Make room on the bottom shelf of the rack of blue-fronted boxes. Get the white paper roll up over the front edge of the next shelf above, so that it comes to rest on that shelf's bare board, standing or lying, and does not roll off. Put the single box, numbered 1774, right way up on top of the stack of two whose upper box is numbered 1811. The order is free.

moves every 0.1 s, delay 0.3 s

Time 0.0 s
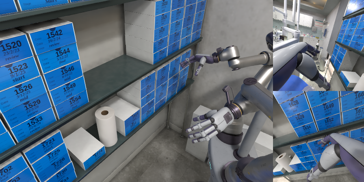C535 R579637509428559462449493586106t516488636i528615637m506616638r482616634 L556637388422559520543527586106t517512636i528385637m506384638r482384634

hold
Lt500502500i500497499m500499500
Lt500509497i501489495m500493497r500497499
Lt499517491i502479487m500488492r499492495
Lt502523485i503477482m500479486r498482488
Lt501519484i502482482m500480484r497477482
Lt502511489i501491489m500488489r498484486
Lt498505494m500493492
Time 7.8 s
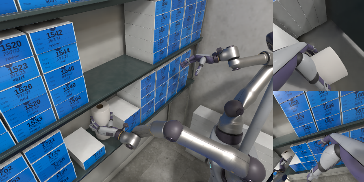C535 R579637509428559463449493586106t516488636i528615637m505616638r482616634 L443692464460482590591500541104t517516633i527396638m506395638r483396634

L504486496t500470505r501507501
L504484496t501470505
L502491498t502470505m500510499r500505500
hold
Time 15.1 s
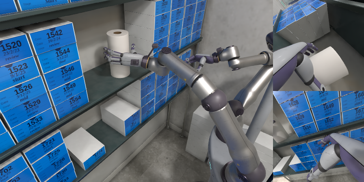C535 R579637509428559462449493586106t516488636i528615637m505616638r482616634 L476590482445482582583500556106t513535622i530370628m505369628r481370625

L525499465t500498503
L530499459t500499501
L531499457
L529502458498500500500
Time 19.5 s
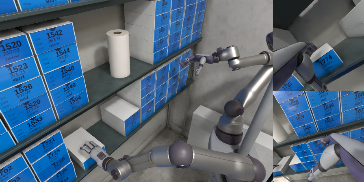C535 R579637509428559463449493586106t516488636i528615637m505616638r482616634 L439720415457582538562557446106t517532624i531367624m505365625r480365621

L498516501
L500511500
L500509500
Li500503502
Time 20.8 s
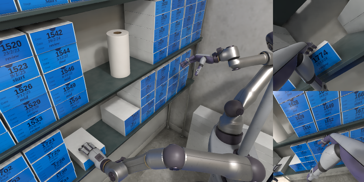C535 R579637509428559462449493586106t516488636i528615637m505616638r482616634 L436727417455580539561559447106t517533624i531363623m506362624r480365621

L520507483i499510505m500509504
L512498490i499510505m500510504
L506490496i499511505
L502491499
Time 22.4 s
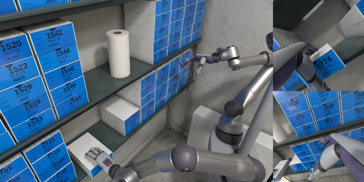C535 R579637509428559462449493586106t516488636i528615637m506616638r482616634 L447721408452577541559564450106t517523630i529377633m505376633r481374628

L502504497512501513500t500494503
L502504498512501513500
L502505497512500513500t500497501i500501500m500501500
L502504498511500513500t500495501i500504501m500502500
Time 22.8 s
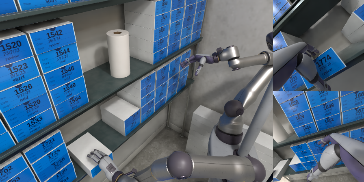C535 R579637509428559462449493586106t516488636i528615637m506616638r482616634 L447721407439559553545581462106t517518633i528385637m505384638r482383633

L501504498511501513500t500499501i500499500m500500499
L501504499512501513500m500499500
L501505498512500513500m500499500
L501505499511500512500
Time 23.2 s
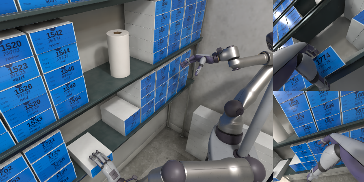C535 R579637509428559462449493586106t516488636i528615637m506616638r482616634 L448721406430536561527593476106t517512635i528387638m505385638r482384633

L498504501509501510500
L496502504506501507500
L497501503503500504500
hold
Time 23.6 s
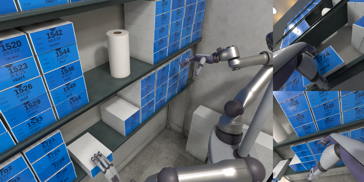C535 R579637509428559463449493586106t516488636i528615637m506616638r482616634 L448722405426512566509599492106t517513636i528385637m506384638r482384633

L500501500501499500500
hold
L500500501
hold
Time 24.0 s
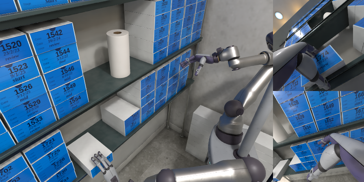C535 R579637509428559463449493586106t516488636i528615637m505616638r482616634 L447722406426505567504600496106t517513636i528385637m506384638r482384633

Lt500498501i500503501m500503500r500504500
Lt500493501i499509501m500509500r501509500
Lt500489501i499511501m500512500r501513500
Lt500488501i499511500m500512500r501513500
Lt500499501i499510500m500512500r501513500
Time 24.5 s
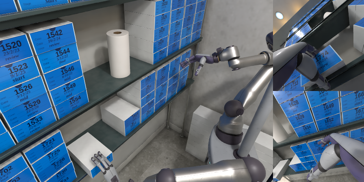C535 R579637509428559462449493586106t516488636i528615637m506616638r482616634 L447722406425505566504600497106t517512636i528386638m505386638r483387634

Lt500507498i499510499m500512500r501512500
Li499510500m500512500r501512500
Lt500505499i499511500m500512500r501512500
Li499512500m500512500r501508500
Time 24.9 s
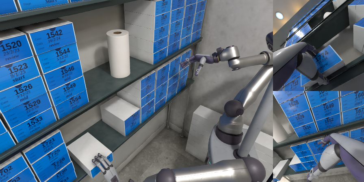C535 R579637509428559463449493586106t516488636i528615637m506616638r482616634 L447722406425505566504600497085t517503638i527401638m506402638r484404634

Li499512500m500498500r500498500
L500503500t500489502i500502499m500501499r500501500
Lt500477503i500507498m500504498r500503500
Lt501467502i499515497m500509497r500504499
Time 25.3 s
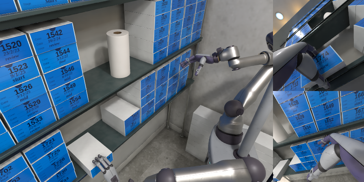C535 R579637509428559463449493586106t516488636i528615637m505616638r482616634 L447722406425505566503600497081t517511636i526413638m505413639r485414634

Lt501470500i499518497m500510497r500506499
L500501500t501473499i498520497m500513498r500507499
L500493500t501475499
L500485500i498521496m500513497
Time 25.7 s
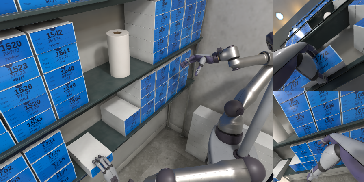C535 R579637509428559462449493586106t516488636i528615637m506616638r482616634 L447722406425505566504600497066t517495639i526413638m505413637r485413634

L500482500t501474499i499519496
L500483499
L500489500
L500494500
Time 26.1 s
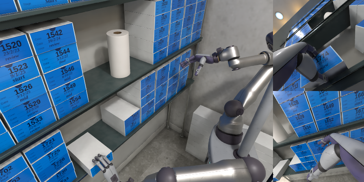C535 R579637509428559462449493586106t516488636i528615637m506616638r482616634 L447718406425505566504600496064t517496638i525416638m505415638r485415634

hold
hold
L500499500
L500499500501500502500i499516497m500509498r500506499
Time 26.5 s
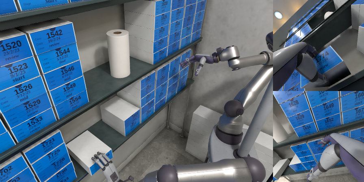C535 R579637509428559462449493586106t516488636i528615637m505616638r482616634 L447715406425506566505600496064t517497638i525416638m505415638r485415634

hold
hold
L504486506
L508473512
L511462516
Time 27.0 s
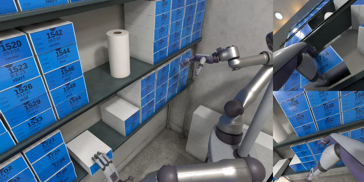C535 R579637509428559463449493586106t516488636i528615637m506616638r482616634 L447715406425505566504600496064t517496638i525416638m505415638r485416634

L512459517501500501500
L514455520
L514456520
L515459521
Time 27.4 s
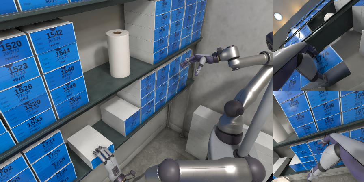C535 R579637509428559463449493586106t516488636i528615637m506616638r482616634 L450705411425505566504600496064t517497638i525416638m505415638r485416634

L518463524
L523472530t500472499
L527483534
L528494536502500501500
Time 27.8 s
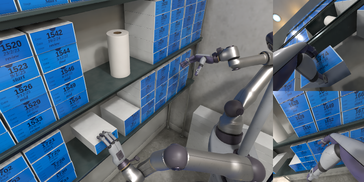C535 R579637509428559463449493586106t516488636i528615637m505616638r482616634 L456686419425505566504600496064t517497638i525416638m506415638r485416634

L529499537
L530502537
L530502537
L530503537
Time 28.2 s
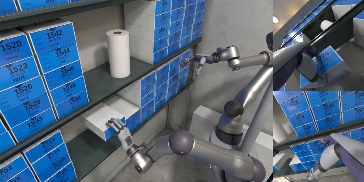C535 R579637509428559463449493586106t516488636i528615637m506616638r482616634 L467678434425505566504600497064t517496638i525416638m506415638r485416634

L530503538501501502500
L530502537
L529502535
L525505530
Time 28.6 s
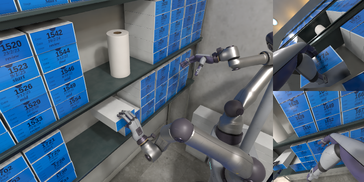C535 R579637509428559463449493586106t516488636i528615637m506616638r482616634 L481679450425504566503600497064t517496638i525416638m505415638r485416634

L518509522
L510510513
L504511506
L501508501
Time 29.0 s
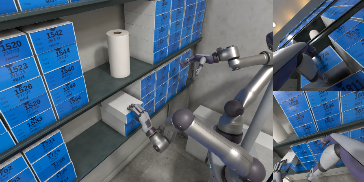C535 R579637509428559463449493586106t516488636i528615637m506616638r482616634 L493681465425503566502600498064t517496638i525416638m506415638r485416634

L500503500
hold
L500500500
hold
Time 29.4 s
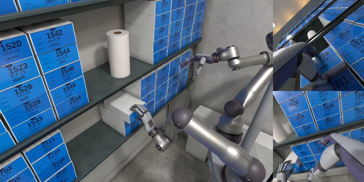C535 R579637509428559463449493586106t516488636i528615637m506616638r482616634 L496685468425503566502600498064t517496638i525416638m505415638r485416634

hold
L501500500500500499500t500486501i500508499m500505499r500503500
Lt501500500i500501500m500501500r500501500
L501500499t500501500i500499500m500499500r500499500
Lt500501500i500498500m500498500r500498500
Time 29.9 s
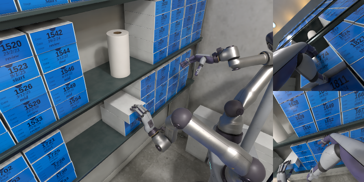C535 R579637509428559463449493586106t516488636i528615637m506616638r482616634 L495686468425503566502600498064t517497638i525416638m506415638r485416634

L501500499t500500501i500498500m500498500r500497500
Lt500501501i500497500m500497500r500497500
Lt500508499i501488500m500488500r499488500
Lt500514496i502482500m500479499r498480500
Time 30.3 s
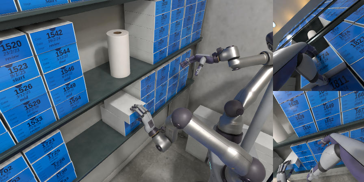C535 R579637509428559462449493586106t516488636i528615637m505616638r482616634 L496686468425504566503600498071t516501637i526414638m505413638r485414634

Lt501514495i501485500r498482500
Lt501508497i501490500m500490500
L502500498499500500500t500500501m500497500
L511499490496500497500t500495502
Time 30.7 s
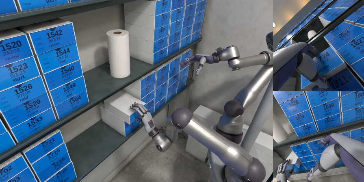C535 R579637509428559462449493586106t516488636i528615637m505616638r482616634 L496686468425504566503600498098t516512635i527398638m505397638r484397634

L520499482493500492500t500494502
L525501478491500489500t500495502
L523506478489500488500t500496502
L518513483488501487500t500496501
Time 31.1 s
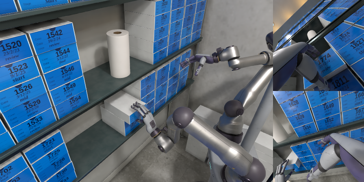C535 R579637509428559462449493586106t516488636i528615637m506616638r482616634 L499686465425509566506600494106t517514635i528392638m505391638r483391634

L512518488488501486500t500495501
L505519493489501487500
L501518497490501489500
L493511505493500493500
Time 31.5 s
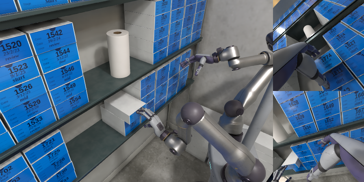C535 R579637509428559462449493586106t516488636i528615637m505616638r482616634 L509691456430533563525594478101t517509637i528392638m506391638r483391634

L486503513
L483500516
L483500516
L483499515
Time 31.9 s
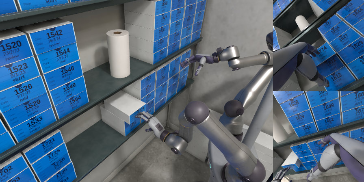C535 R579637509428559463449493586106t516488636i528615637m506616638r482616634 L508697457436550558537587467097t517505637i528392638m506391638r483391634

L485500513
L491500508
L497500503
L499499501
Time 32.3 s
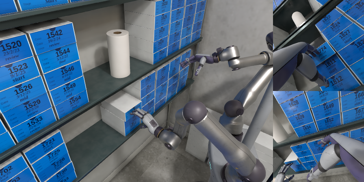C535 R579637509428559463449492586106t516488636i528615637m505616638r482616634 L500697464436550558537587467097t517505637i528392638m505391638r483391634

hold
Li500500499
Li500499499
L501499499499500499500
L507495494497500496500
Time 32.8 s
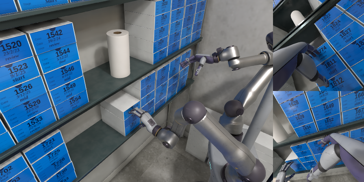C535 R579637509428559463449493586106t516488636i528615637m505616638r482616634 L499697465436550558537587467097t517505637i528392638m506392638r483391634

L515491488494500493500
L521486482491500491500
L523484479490499489500
L524483478489499489500
